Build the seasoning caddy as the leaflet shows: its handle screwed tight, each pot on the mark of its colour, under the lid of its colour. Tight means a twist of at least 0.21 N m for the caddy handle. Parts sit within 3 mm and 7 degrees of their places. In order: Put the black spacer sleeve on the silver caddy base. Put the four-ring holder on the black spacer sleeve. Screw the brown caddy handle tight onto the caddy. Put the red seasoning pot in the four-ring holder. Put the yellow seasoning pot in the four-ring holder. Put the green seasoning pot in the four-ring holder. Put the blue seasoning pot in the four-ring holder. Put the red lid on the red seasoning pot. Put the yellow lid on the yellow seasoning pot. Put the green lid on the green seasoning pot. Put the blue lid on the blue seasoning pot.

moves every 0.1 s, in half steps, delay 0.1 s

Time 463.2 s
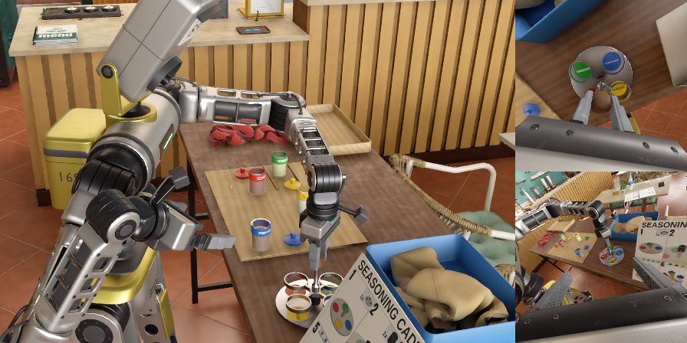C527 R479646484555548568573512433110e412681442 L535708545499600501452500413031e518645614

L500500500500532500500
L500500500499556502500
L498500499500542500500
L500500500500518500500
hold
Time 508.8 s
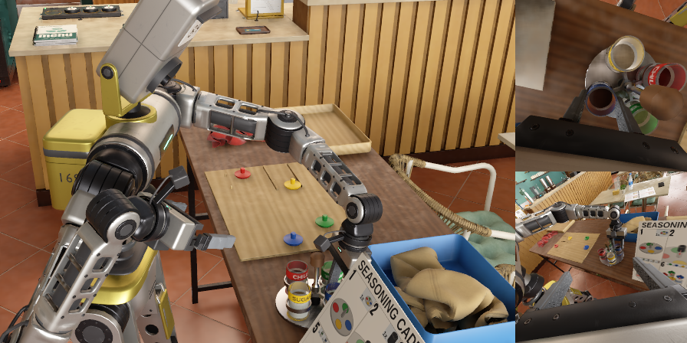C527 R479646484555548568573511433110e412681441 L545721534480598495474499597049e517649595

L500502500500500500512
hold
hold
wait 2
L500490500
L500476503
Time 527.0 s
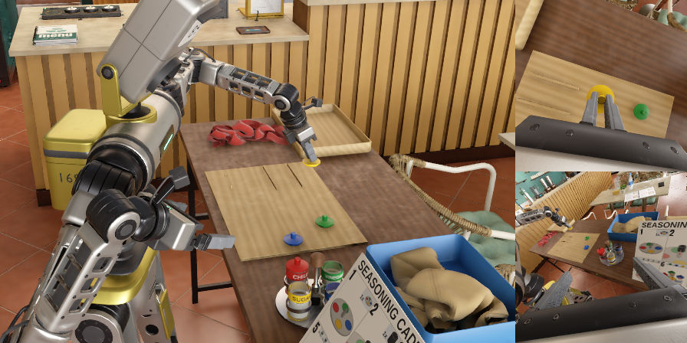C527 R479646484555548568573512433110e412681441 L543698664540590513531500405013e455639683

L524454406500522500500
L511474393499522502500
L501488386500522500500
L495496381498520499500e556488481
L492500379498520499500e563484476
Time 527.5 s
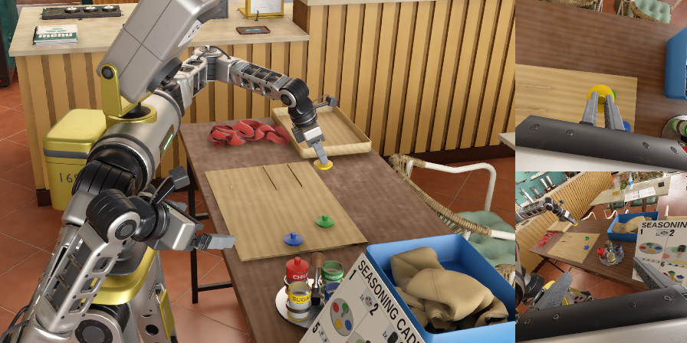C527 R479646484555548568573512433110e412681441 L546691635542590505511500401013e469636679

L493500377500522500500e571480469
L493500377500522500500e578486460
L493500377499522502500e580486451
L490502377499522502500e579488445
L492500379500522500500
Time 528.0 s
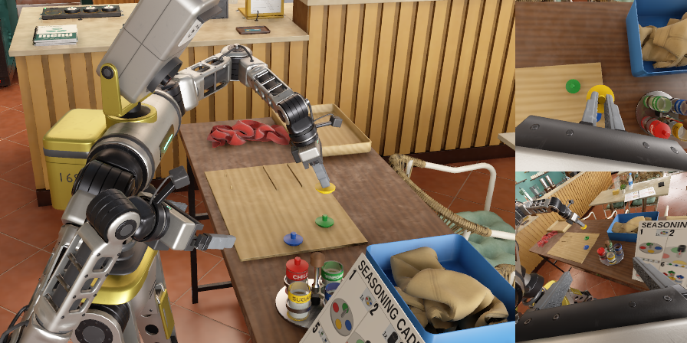C527 R479646485555548568573511433110e412681441 L544691601542591496490500400013e490632667

L490500377498522499500
L489500379498520499500
L479500381500520500500
L467502384500522500500e556492414
L455502390499522502500e546492414
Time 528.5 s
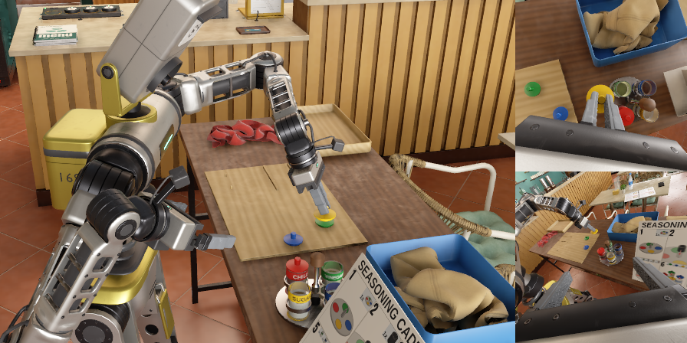C527 R479646484555548568573512433110e412681441 L539691568541591488471501404013e509630645

L444502394497522500500
L439504397498522499500
L439508403500520500500
L450524419500516500500
L462540439500512500500
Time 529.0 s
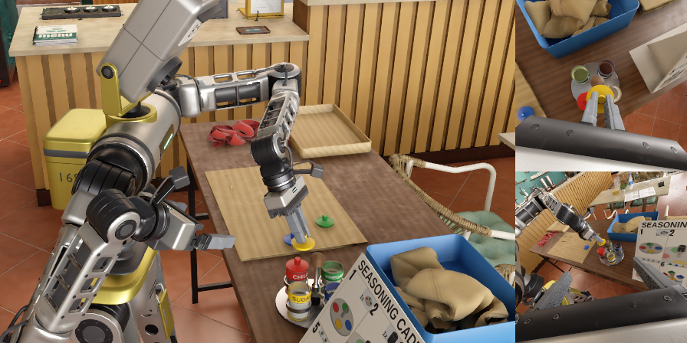C527 R479646484555548568573512433110e412681441 L524694541538591481454501411013e518632622

L477554464499508502500
L490556484
L498544496
L500528500
L500514500
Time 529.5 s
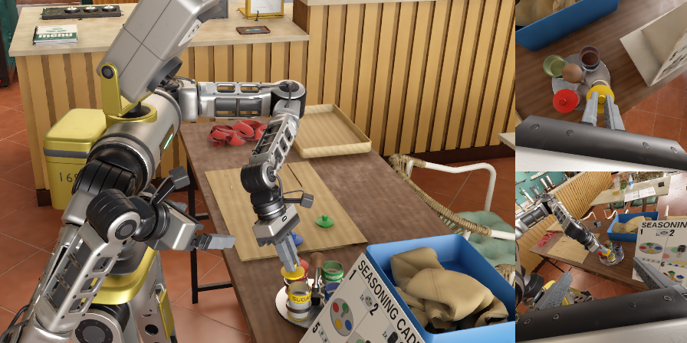C527 R479646484555548568573511433110e412681441 L521706536536591479450500413013e519639616

hold
hold
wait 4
L507502498
L515506494
L520514491
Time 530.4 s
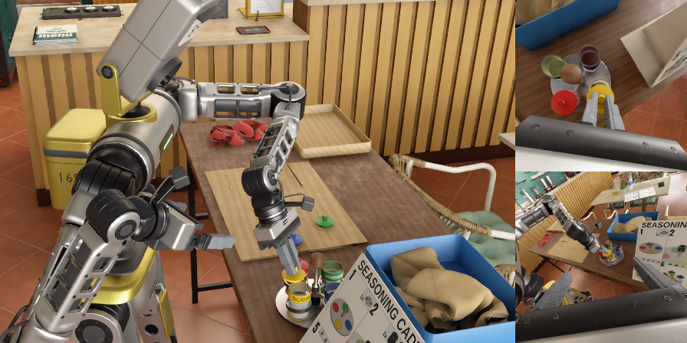C527 R479646484555548568573512433110e412681441 L523707536536591479451500413013e519640615

L519520489501502498500
L511522493
L504520498500500500500
L502518501
L500514500
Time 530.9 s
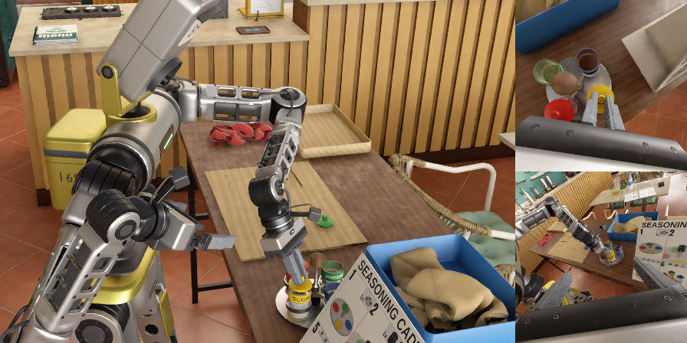C527 R479646484555548568573512433110e412681441 L525713534537591479450500413013e519643614

L500508500
L500504500
hold
L500502500
hold
hold
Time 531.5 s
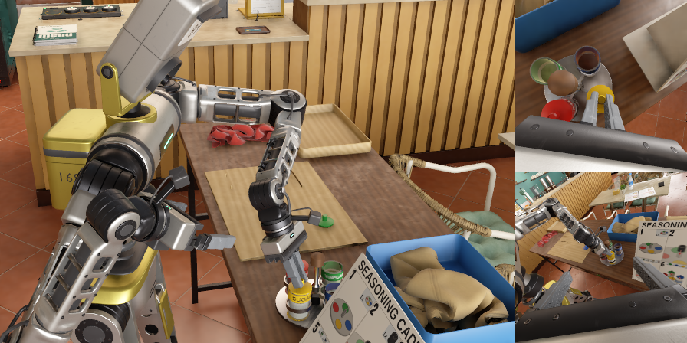C527 R479646484555548568573511433110e412681441 L525714534537591479450500413013e519644614

hold
L500500500500500500514
L500500500500500500512
hold
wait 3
L500490500
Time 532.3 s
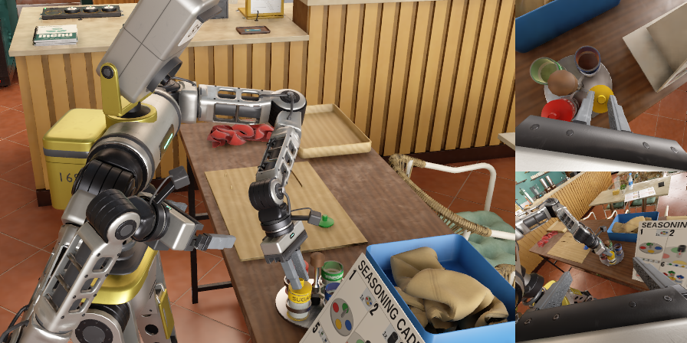C527 R479646484555548568573512433110e412681441 L525714534537591479450500413025e519644614

L500474503
L503450510500496500500
L505434519500494500505
L512434543500490500500
L519446569500488500503e488456567
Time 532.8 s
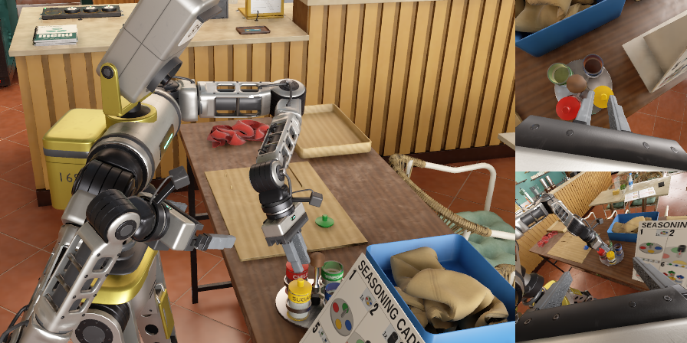C527 R479646484555548568573512433110e412681442 L527701539537591481454500411025e518636619

L523466593500486500500e480470583
L527486611502486501504
L531496619502484501500
L531502622500484500500
L532500620500486500500
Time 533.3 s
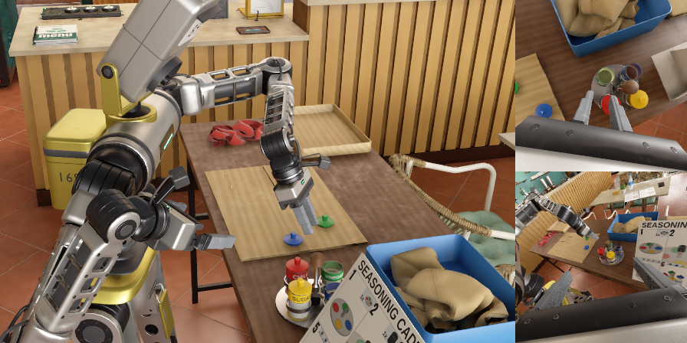C527 R479646484555548568573512433110e412681442 L534696569540591486467500406029e508632647

L529500621500486500500
L529500621500484500500
L531500622501484498504
L531500622503484500500
L531502619502484501500e428504552
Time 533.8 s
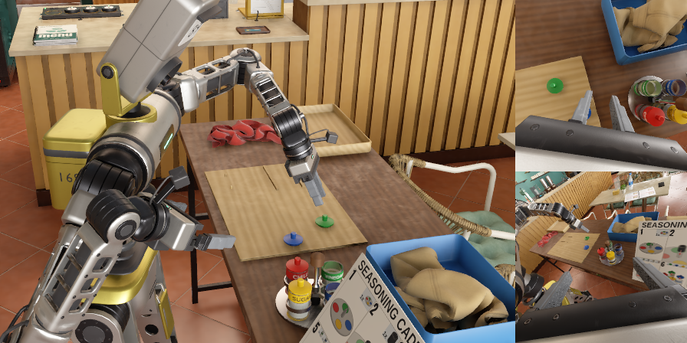C527 R479646484555548568573512433110e412681441 L542696602542591492480500402033e487634670

Re500500500 L528512612500486500500e435504540
L524526601500486500500
L520552580500484500500
L517576559500484500504
L510590539501488498500
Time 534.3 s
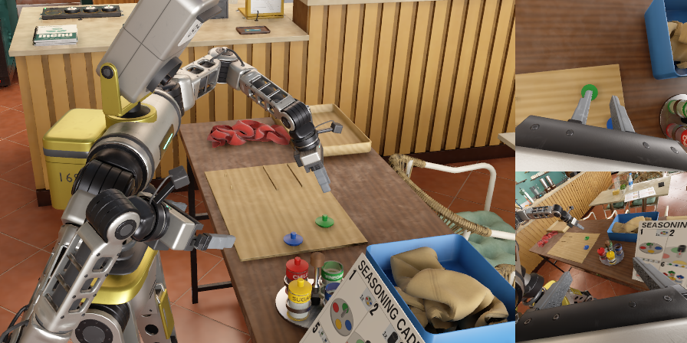C527 R479646484555548568573511433110e412681441 L548707627542591498494500400037e476637676

L505584522501490498497
L503560512500492500500
L501534506
L499514502
hold
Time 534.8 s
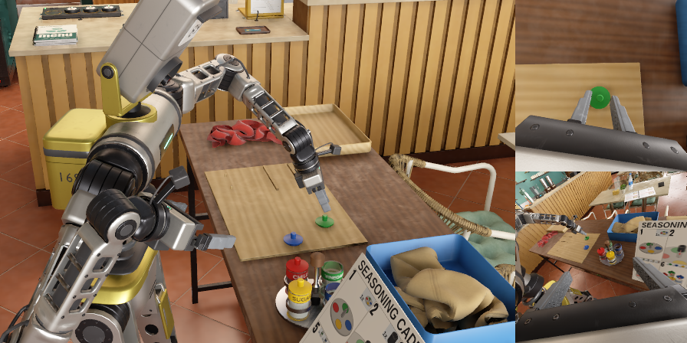C527 R479646484555548568573511433110e412681442 L549721630542591500500500400034e478641675

L500500500
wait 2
L500506500
L501514498
L501524498
L500532500
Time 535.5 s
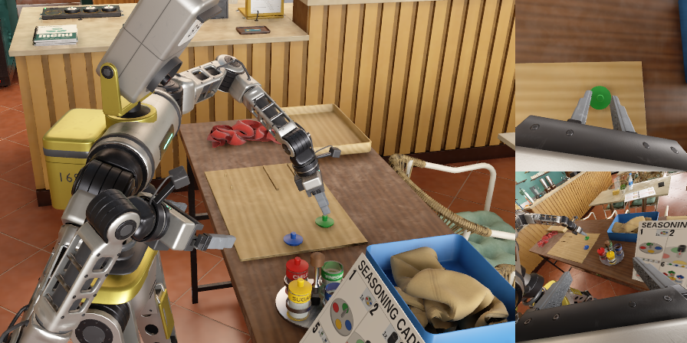C527 R479646484555548568573512433110e412681441 L549724630542591500500500400034e479642675

L499534502
L500528500
L498518499
L500508500
hold
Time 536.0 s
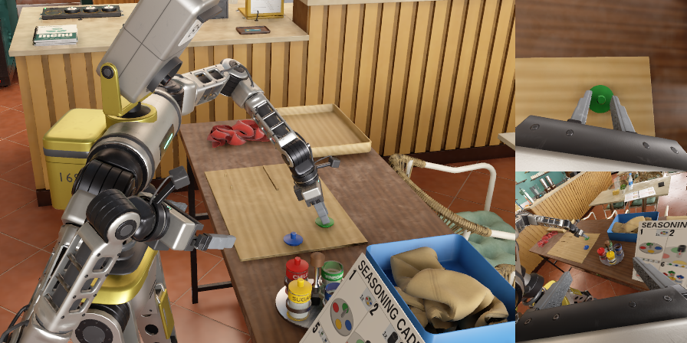C527 R479646484555548568573512433110e412681441 L549730630542591500500500400034e481644673

hold
L500500500500500500466
hold
hold
hold
